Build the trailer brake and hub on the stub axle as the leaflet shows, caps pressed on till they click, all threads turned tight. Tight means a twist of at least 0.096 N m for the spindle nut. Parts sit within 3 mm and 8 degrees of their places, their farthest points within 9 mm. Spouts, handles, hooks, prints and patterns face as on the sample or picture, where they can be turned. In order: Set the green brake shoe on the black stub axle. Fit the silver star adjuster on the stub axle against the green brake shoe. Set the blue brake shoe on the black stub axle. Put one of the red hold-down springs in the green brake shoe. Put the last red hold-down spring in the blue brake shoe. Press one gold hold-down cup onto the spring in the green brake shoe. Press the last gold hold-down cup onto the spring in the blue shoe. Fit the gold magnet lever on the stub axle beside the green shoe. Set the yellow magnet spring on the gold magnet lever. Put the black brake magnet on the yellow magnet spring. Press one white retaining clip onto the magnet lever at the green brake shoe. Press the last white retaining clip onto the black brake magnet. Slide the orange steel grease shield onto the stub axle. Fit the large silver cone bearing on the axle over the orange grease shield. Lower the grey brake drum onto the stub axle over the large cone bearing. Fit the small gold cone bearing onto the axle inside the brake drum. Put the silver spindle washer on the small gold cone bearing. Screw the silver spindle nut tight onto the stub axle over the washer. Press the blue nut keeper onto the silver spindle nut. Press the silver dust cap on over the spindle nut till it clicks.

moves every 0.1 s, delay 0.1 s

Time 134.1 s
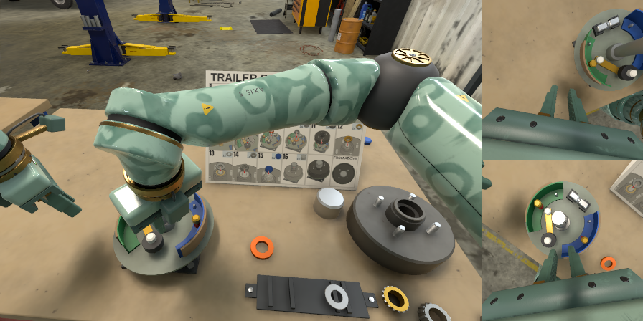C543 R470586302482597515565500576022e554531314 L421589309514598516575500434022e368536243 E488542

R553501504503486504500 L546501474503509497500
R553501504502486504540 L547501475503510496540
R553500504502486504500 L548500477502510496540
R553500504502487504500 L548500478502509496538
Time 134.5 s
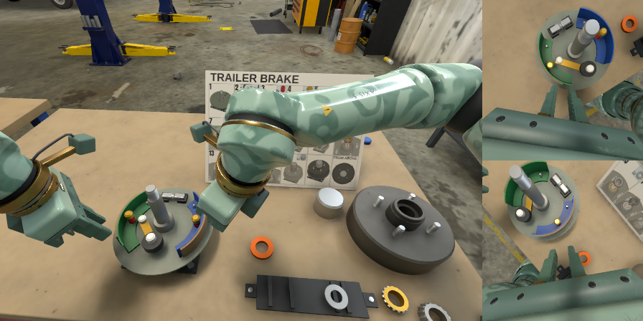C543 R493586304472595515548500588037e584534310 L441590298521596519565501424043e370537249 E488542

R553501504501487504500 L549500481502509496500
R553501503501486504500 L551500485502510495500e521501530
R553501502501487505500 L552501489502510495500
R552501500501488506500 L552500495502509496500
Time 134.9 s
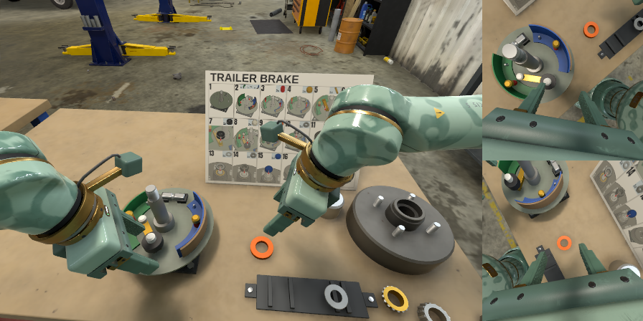C543 R517586306462592511528500596062e613538291 L463590291529594518553500415065e380539262 E488542

R552501498501488506500 L551500504502509496500
R552502495501489506500 L549501513502510495500
R550504487501491507500 L546503521502510495500
R547506480501494508500 L543506526502509495500
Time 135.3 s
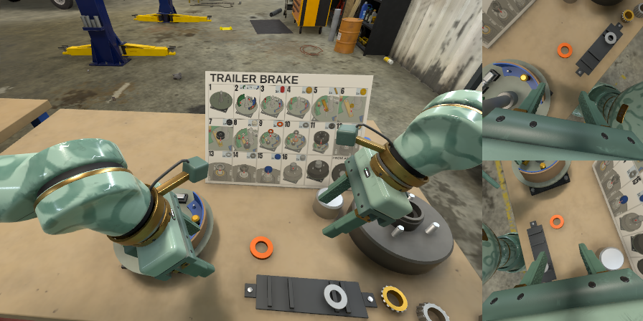C543 R537587306453588506513500599062e628541270 L483591293536592516542500409065e392541273 E488542

R544509474500497507500 L540514526502509495500
R542513471500498506500e508500430 L535524523502509496500
R540517470500499505500e501500434 L524532517502508496500
R539519470500499504500e496498439 L514536511502507496500
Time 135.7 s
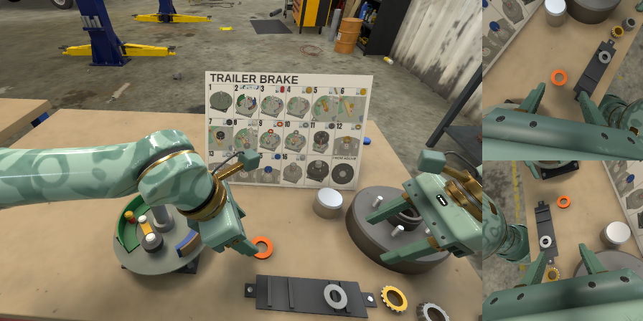C543 R559592294442582504507500600062e635541231 L502599305545589512527499404065e408551282 E488542

R539520470500499503500e492495446 L506530506502506497500
R538521470500500503500e489494454 L501520503501504498500
R536522471500500503500e489493462 L499510502
R532522474499500502500e490497474
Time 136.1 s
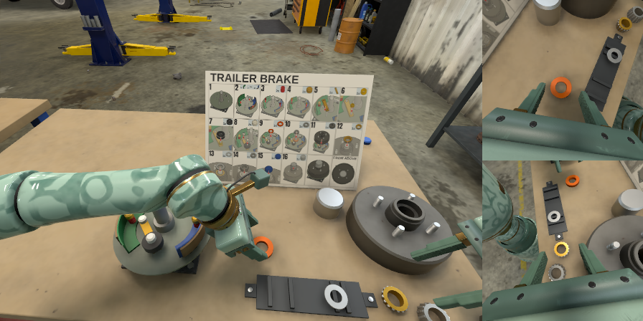C543 R575600283438578505507499600062e632539213 L505610307549587510519500402065e409557282 E488542

R522520482499499501500e495499487
R511516491
R505509496500500500500
L500500499
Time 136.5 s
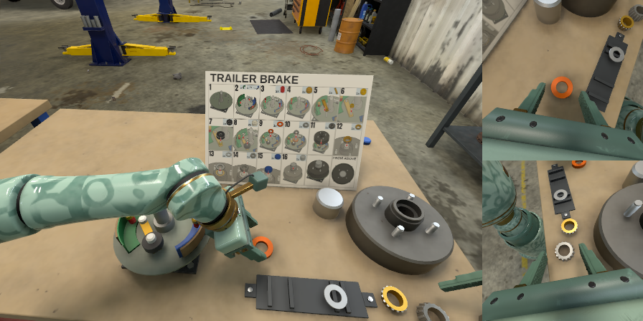C543 R585609275436577505507500600062e629539206 L505611307549587510519500402065e409558282 E488542

R500500500
hold
hold
hold
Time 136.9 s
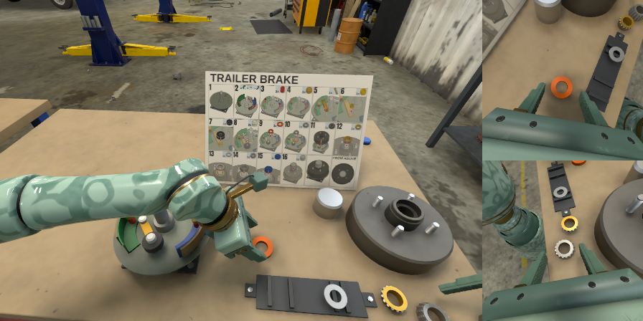C543 R585610275436577505507500600062e629539206 L505611307549587510519500402065e409558282 E488542

hold
hold
hold
R500500501 L499500500
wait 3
L504503500
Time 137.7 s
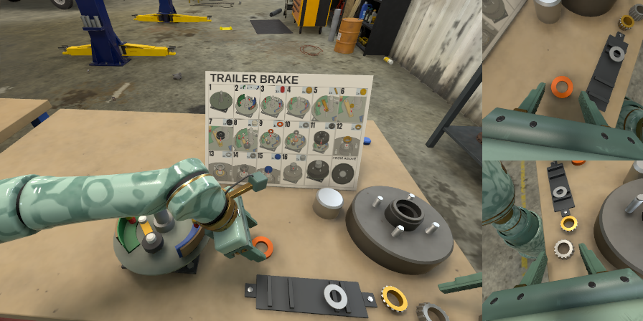C543 R585610275436577505507500600062e629539206 L505611307549587510519500402065e409558281 E488542

L507507501
L509512501
L509514501
L506513501
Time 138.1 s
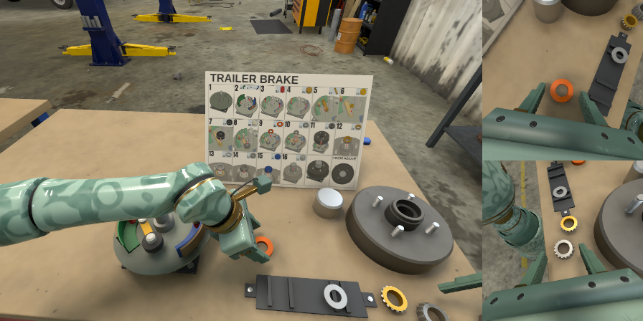C543 R585610275436577505507500600062e629539206 L507615307549587510519500402065e411560282 E488542

L502510500
L500506499
hold
hold
